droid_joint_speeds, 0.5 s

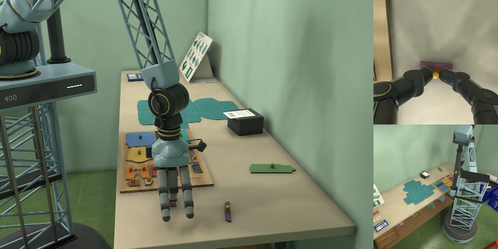R joints -21 46 -1 114 1 20 49, 610 201 21, 0 0 -100, 86 -50 0, 7, tips 0 -16 176, 30 122 159, 0 14 178, -30 121 161. Torso joints 551. Base. Camera 1325 -372 582, -70 62 -36, 66 75 0

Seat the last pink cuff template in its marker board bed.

[-0.16, -0.12, -0.02, 0.04, 0.04, 0.08, 0.11, 1.00, 0.000, 0.003, -0.002, 0.000, -0.022, 0.014, 0.000, -0.002, 0.000, 0.000, -0.020, 0.014, 0.000, 0.000, 0.000, 0.000]
